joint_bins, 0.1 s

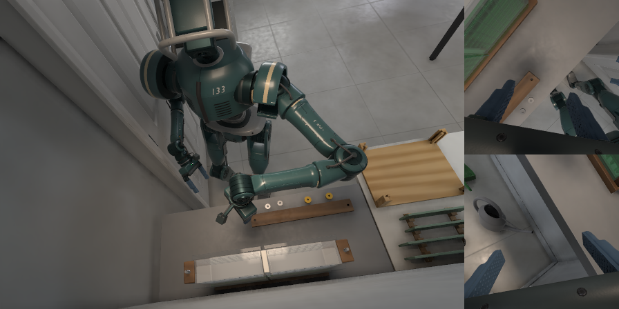R joints -27 18 -18 122 -145 51 -90, 292 -73 46, 42 60 -68, 83 5 56, 110. L joints 78 56 -76 118 -94 87 27, 415 193 273, 9 -14 -99, -57 -82 7, 74. Torso joints 484. Base. Camera 587 364 1076, -41 -29 -87, -33 93 -16

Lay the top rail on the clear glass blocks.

128 128 128 128 128 128 128 255 119 133 126 131 120 112 115 170 128 128 128 128
